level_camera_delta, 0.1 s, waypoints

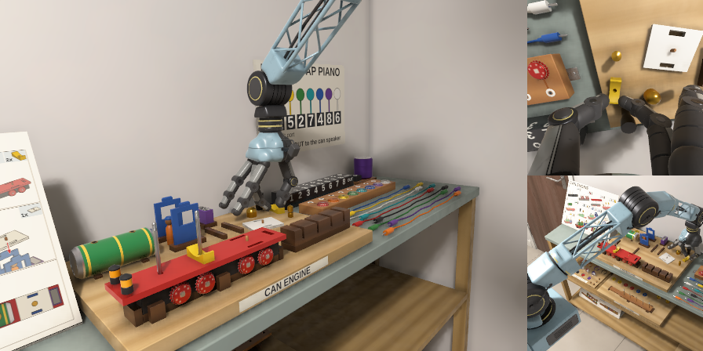R 9 232 863, -3 100 -1, -86 -3 -51, 14, tips 0 -22 176, 30 115 165, 0 15 177, -30 119 162. Camera 280, -1 19 98, 100 6 0

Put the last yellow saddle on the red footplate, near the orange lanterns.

R500500497500504500487t500509497i500495503m500491497r500492506
